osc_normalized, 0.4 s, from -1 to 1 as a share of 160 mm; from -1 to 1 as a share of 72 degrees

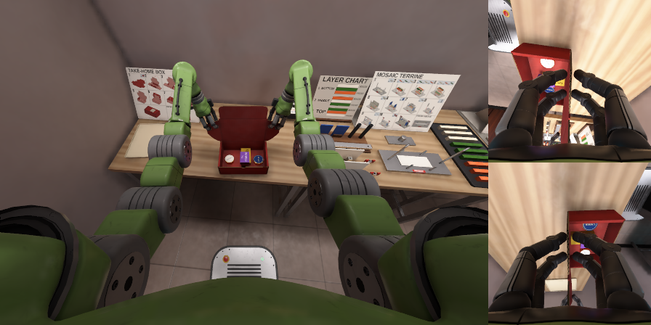R 688 -141 206, -3 25 -97, -100 -1 3, 7, tips 18 -11 147, 18 12 147, -18 12 147, -18 -12 147. L 685 153 204, 0 -26 -97, 99 11 -3, 9, tips 19 13 146, 18 -12 147, -18 -12 147, -18 10 147. Base. Head 0 57. Camera 106 0 777, 54 0 -84, 0 -100 0

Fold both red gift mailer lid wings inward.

[-0.052, 0.007, -0.002, -0.001, -0.005, -0.176, 0.99, 0.000, -0.006, 0.001, 0.000, -0.026, 0.001, 0.000, -0.026, 0.001, 0.000, 0.011, 0.002, -0.043, -0.012, -0.004, 0.007, -0.006, 0.162, 1.00, 0.000, -0.030, 0.000, 0.000, 0.007, 0.001, 0.000, 0.006, 0.002, 0.000, -0.003, -0.004, 0.000, 0.000, 0.000, 0.000, 0.000]
